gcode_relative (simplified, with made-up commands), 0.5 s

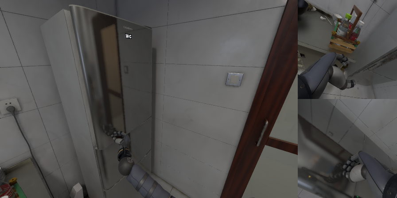R 692 -258 307, 95 31 0, 31 -95 0, 5, tips 15 37 125, 24 56 125, 6 57 125, -10 40 66, -22 39 59. L 427 152 133, 38 -77 -51, -81 -54 21, 57, tips 15 -11 125, 24 -82 126, 6 -83 126, -10 -40 66, -22 -39 59. Base. Head -39 20. Camera 123 -59 749, 73 -59 -35, -63 -77 0

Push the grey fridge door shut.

T1 G91 G1 X19.8 Y7.7 Z-0.5 A0.0 B0.0 C0.0 S4.8
T2 G91 G1 X0.0 Y0.0 Z0.0 A0.0 B0.0 C0.0 S56.8
